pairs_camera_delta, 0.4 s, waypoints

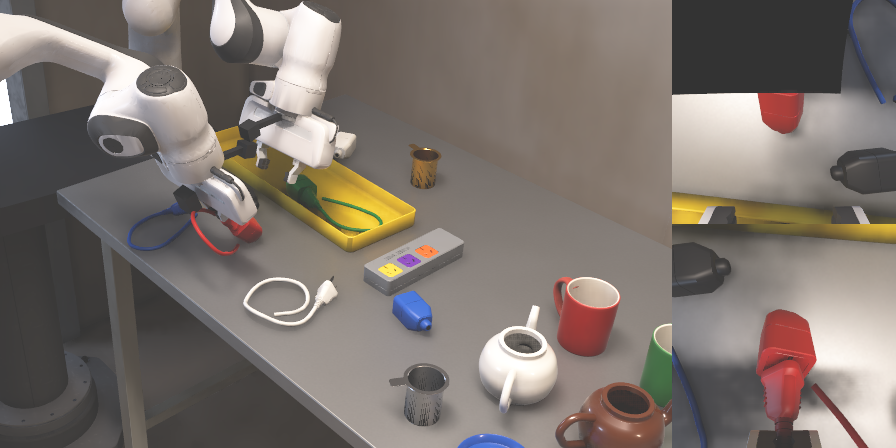R -197 -23 1477, 19 65 73, 72 41 -56, 9. L -103 -97 1550, -28 92 27, -72 -39 57, 56. Camera 861, 4 -85 -53

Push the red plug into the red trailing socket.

R: position x=-23 y=+37 z=-3 rotation rx=-0.7 ry=+0.1 rz=-0.2 grip=-9 | L: position x=-18 y=+24 z=-8 rotation rx=+4.6 ry=+2.5 rz=-3.7
